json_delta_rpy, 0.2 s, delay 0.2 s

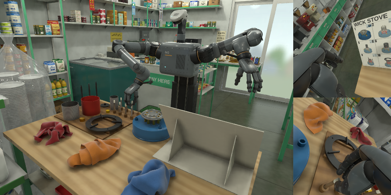R 512 -105 123, -1 0 -100, 94 -35 -1, 12, tips 17 32 123, 25 61 125, 6 60 125, -13 40 67. L 399 523 332, 0 0 -100, -70 -71 0, 96, tips 17 13 122, 29 -106 123, 6 -107 125, -18 -107 121. Camera 1417 636 579, -78 -53 -33, -57 82 2

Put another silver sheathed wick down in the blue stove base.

{"right": {"position": {"x": 0.1, "y": 0.3, "z": -3.3}, "grip": 0.00, "thumb": {"thumb_x": 0.0, "thumb_y": 2.4, "thumb_z": 0.0}, "index": {"index_x": -0.8, "index_y": -3.0, "index_z": 0.1}, "middle": {"middle_x": 0.0, "middle_y": -3.1, "middle_z": 0.0}}}
